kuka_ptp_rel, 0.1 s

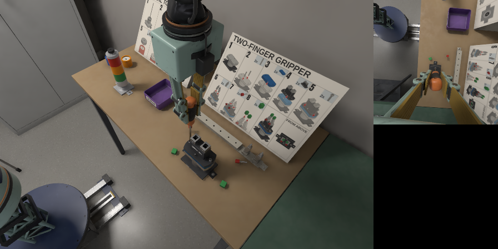R joints 35 37 97 0 46 -122, 687 -451 244, 1 0 -100, 100 -5 1, 31. Torso joints 152. Base. Camera 428 -722 687, 40 44 -80, 73 -69 -1

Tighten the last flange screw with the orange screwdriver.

PTP_REL {A1 -0.05, A2 0.15, A3 0.06, A4 -0.12, A5 -0.17, A6 7.49}
GRIP(0.0)
